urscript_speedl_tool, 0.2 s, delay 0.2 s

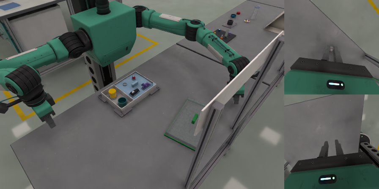R -360 565 422, 0 100 0, -70 0 71, 23. L 455 713 649, 23 97 -6, -26 0 -97, 14. Base. Camera 749, -2 71 70, 100 3 0

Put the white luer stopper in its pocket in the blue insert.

speedl(in_tool([0.000, 0.000, 0.000, 0.00, 0.00, 0.00]), a=5) # right
rq_move(201) # right
speedl(in_tool([-0.069, 0.002, -0.130, 0.00, 0.00, 0.00]), a=5) # left
rq_move(226) # left
set_base([0.000, 0.000, 0.00])
